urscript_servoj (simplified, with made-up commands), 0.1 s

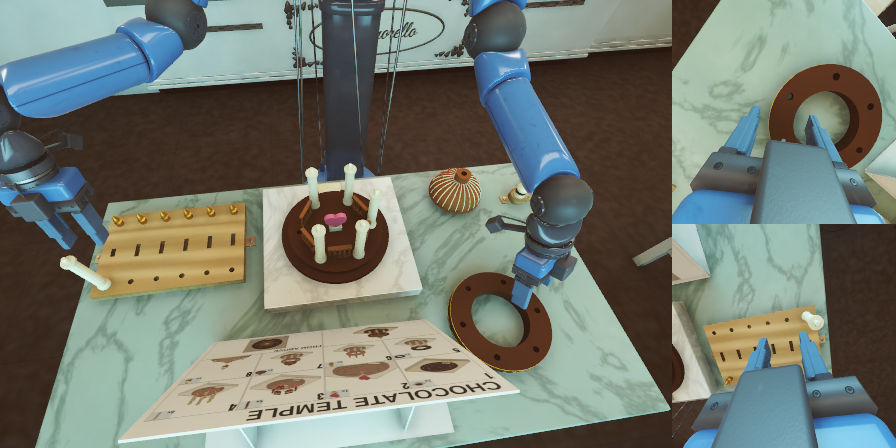R joints 27 27 75 9 -90 -36, 592 -442 159, 24 5 -97, 17 -99 -1, 43. L joints 13 22 59 -10 -64 30, 605 371 39, 26 22 -94, 64 -77 0, 66. Torso joints 832. Base. Camera 846 -6 635, -53 -2 -85, -4 100 1
right: servoj([0.4788, 0.4670, 1.3042, 0.1584, -1.5737, -0.6301])
right: rq_move(139)
left: servoj([0.2245, 0.3818, 1.0372, -0.1742, -1.1116, 0.5219])
left: rq_move(76)
set_torso([0.832])
set_base([0.000, 0.000, 0.0000])

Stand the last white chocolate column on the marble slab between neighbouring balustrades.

right: servoj([0.5246, 0.5864, 1.0578, 0.1599, -1.4567, -0.6963])
set_base([0.000, 0.000, 0.0001])
